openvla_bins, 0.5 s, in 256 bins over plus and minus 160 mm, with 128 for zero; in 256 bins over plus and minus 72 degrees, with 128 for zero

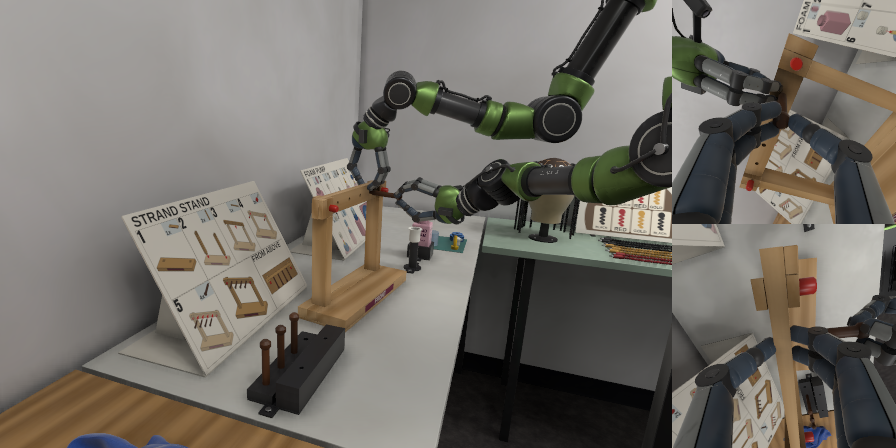R 78 -100 1075, -3 97 25, 86 15 -48, 10, tips 0 -15 145, 12 12 145, -12 13 146. L 158 -63 1038, -87 -17 46, 8 88 47, 7, tips 0 13 144, 12 -11 146, -12 -11 146. Base. Camera 442, 3 -97 -25

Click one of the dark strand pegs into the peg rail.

133 129 125 128 128 128 0 128 128 128 128 129 128 128 129 129 120 126 133 128 128 128 0 128 128 128 128 128 128 128 128 128 128 128 128
